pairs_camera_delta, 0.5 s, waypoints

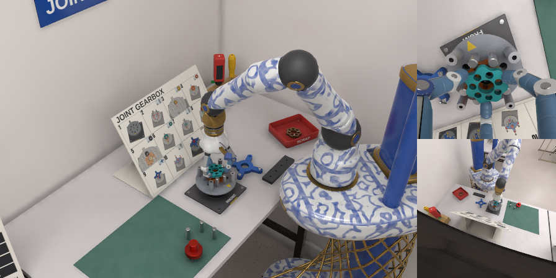R 20 95 1565, 2 79 61, -100 -2 6, 51, tips 0 -36 147, 28 15 146, -29 16 146. Base. Camera 1148, 0 -78 -62

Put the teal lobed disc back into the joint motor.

position x=+1 y=+15 z=+12 rotation rx=+0.0 ry=+0.0 rz=+0.0 grip=-15 thumb thumb_x=+0 thumb_y=+19 thumb_z=-6 index index_x=-11 index_y=-14 index_z=-5 middle middle_x=+11 middle_y=-14 middle_z=-5 | base forward=+0 left=+0 turn_left=+0.0
